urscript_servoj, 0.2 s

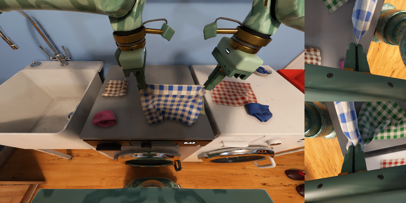R joints 112 53 -78 120 149 -116 20, 415 -183 1072, 1 19 -98, 100 -1 0, 2. L joints 129 23 -98 107 147 -95 19, 418 32 1072, -2 -12 -99, -100 1 2, 2. Torso joints 268. Base. Head 0 52. Camera 171 0 1296, 62 0 -79, 0 -100 0
servoj([1.9585, 0.9182, -1.3629, 2.0870, 2.5980, -2.0159, 0.3410]) # right
rq_move(251) # right
servoj([2.2538, 0.4001, -1.7129, 1.8606, 2.5648, -1.6644, 0.3309]) # left
rq_move(249) # left
set_torso([0.268])
set_base([0.000, 0.000, 0.0000])
set_head([0.0010, 0.9020])

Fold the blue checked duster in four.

servoj([2.0522, 0.9488, -1.3718, 2.0531, 2.7245, -2.0952, 0.3479]) # right
rq_move(253) # right
servoj([2.3165, 0.3478, -1.6893, 1.7917, 2.6614, -1.7149, 0.3470]) # left
rq_move(255) # left
set_base([0.000, 0.000, -0.0001])
set_head([0.0039, 0.9017])
